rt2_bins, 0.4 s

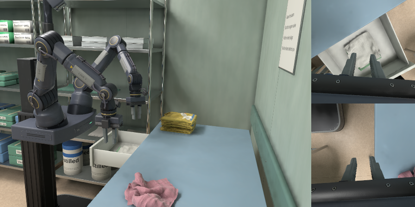R 471 -299 968, 0 7 -100, 100 3 0, 28. L 457 102 962, 10 -14 -99, -58 -81 5, 30. Base. Camera 930 -1292 1409, -24 94 -24, 97 26 3

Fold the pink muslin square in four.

0 128 128 128 128 128 128 190 128 128 128 128 128 128 186 177 110 128
